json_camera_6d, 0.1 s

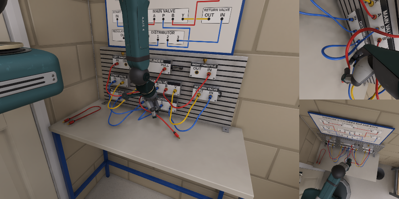R 33 80 736, 31 93 18, 19 -25 95, 5, tips 18 32 107, 18 61 108, 6 44 74. Camera 466, 2 -92 -39
{"arm": {"position": [0.033, 0.080, 0.736], "rotation": [-0.933, 0.258, 0.253, 0.189, -0.248, 0.950], "gripper": 0.005, "thumb": [0.018, 0.032, 0.107], "index": [0.018, 0.061, 0.108], "middle": [0.006, 0.044, 0.074]}}

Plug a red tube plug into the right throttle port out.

{"arm": {"position": [0.033, 0.080, 0.736], "rotation": [-0.932, 0.258, 0.254, 0.190, -0.248, 0.950], "gripper": 0.002, "thumb": [0.018, 0.033, 0.106], "index": [0.019, 0.055, 0.108], "middle": [0.006, 0.044, 0.074]}}
